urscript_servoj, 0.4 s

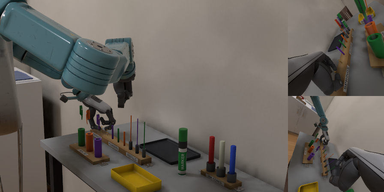R joints 42 65 -56 124 61 -47 7, 410 -195 996, 7 8 -99, 67 74 10, 4, tips 17 33 106, 18 61 108, 7 43 74. L joints 53 32 -85 68 75 -20 -16, 518 129 805, 7 -8 -99, -66 74 -11, 5, tips 18 -33 106, 18 -61 108, 7 -44 74. Torso joints 403. Base. Camera -284 -1341 1384, 54 80 -26, 83 -55 1
servoj([0.7266, 1.1270, -0.9719, 2.1607, 1.0578, -0.8132, 0.1238]) # right
rq_move(244) # right
set_thumb([0.017, 0.033, 0.106]) # right
set_index([0.018, 0.061, 0.108]) # right
set_middle([0.007, 0.043, 0.074]) # right
servoj([0.9193, 0.5528, -1.4753, 1.1933, 1.3031, -0.3544, -0.2874]) # left
rq_move(243) # left
set_thumb([0.018, -0.033, 0.106]) # left
set_index([0.018, -0.061, 0.108]) # left
set_middle([0.007, -0.044, 0.074]) # left
set_torso([0.403])
set_base([0.000, 0.000, 0.0000])

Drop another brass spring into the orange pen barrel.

servoj([0.7263, 1.1272, -0.9719, 2.1602, 1.0584, -0.8122, 0.1232]) # right
set_index([0.018, 0.062, 0.108]) # right
set_middle([0.006, 0.043, 0.074]) # right
servoj([0.9182, 0.5485, -1.4748, 1.1882, 1.3003, -0.3541, -0.2862]) # left
rq_move(251) # left
set_thumb([0.018, -0.036, 0.106]) # left
set_index([0.018, -0.058, 0.108]) # left
set_base([0.000, 0.000, 0.0001])
